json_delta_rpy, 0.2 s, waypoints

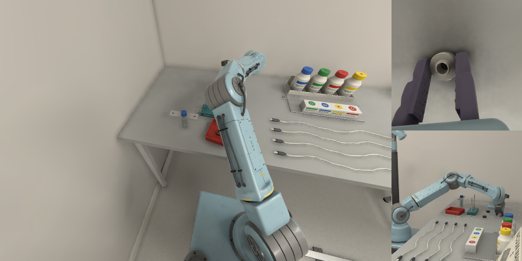R 697 179 16, 14 52 -84, 97 -26 0, 26. Camera 13 200 489, 60 12 -79, 20 -98 0

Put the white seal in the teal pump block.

{"arm": {"position": {"x": -8.5, "y": 0.5, "z": 18.1}, "rotation": {"roll": -0.7, "pitch": 0.9, "yaw": -3.5}, "grip": 0.00}}
